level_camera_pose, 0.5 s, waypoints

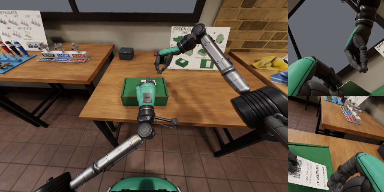R 84 284 446, -25 94 -24, -88 -11 46, 0, tips 15 41 124, 23 50 125, 6 51 125, -10 41 60, -21 40 55. L 24 304 357, -1 39 92, 0 92 -39, 0, tips 15 -41 124, 24 -53 125, 7 -52 125, -10 -43 56, -22 -42 51. Base. Head 0 34. Camera 433, 0 73 68, 100 0 0
R521571362475594476412489546000t500500500i500500500m500500500r500500500l500500500 L506576339499539592500592461000t500500500i500500500m500500500r500500500l500500500 B500500500 E500500

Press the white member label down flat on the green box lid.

R506579358488598482406495535000t500504499i500498499m500499499 L506580339499539592500592461000t500492497i499505498m499505498
